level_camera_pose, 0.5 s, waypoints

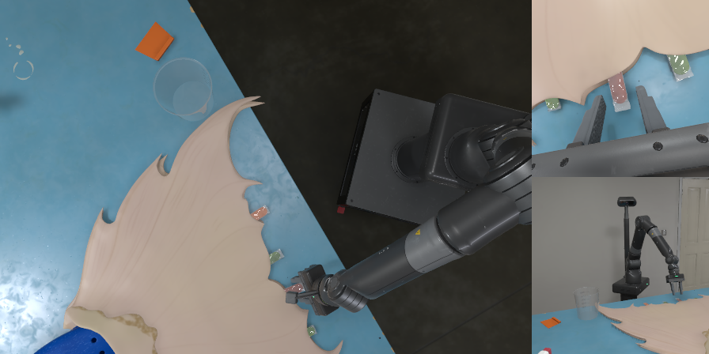R 81 1093 -219, -39 91 -17, -39 0 92, 43. Camera 1145, -1 100 7, 100 1 0
R520773195461591483461500592043

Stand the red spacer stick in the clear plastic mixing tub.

R521781194
